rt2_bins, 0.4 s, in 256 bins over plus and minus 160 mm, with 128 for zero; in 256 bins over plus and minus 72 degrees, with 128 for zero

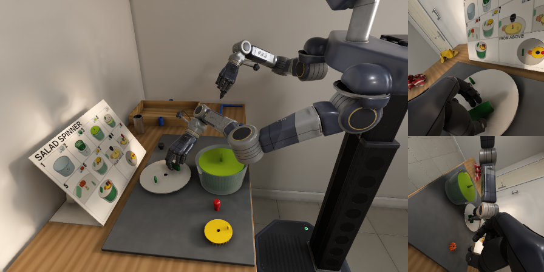R 457 -211 235, 45 7 -89, 1 100 8, 12, tips 15 28 125, 15 66 126, 6 43 74, -10 40 66, -22 38 59. L 631 84 43, 23 9 -97, -47 -86 -19, 28, tips 15 -25 124, 23 -68 125, 6 -68 125, -10 -40 66, -22 -39 60. Base. Camera 408 833 637, 11 -85 -51, -99 -12 -2

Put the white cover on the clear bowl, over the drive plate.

0 128 128 128 128 128 128 223 128 128 128 128 128 128 128 128 128 128 128 128 128 128 128 128 128 128 128 128 128 208 128 123 128 128 132 128 128 134 128 128 128 128 128 128 128 128 128 128
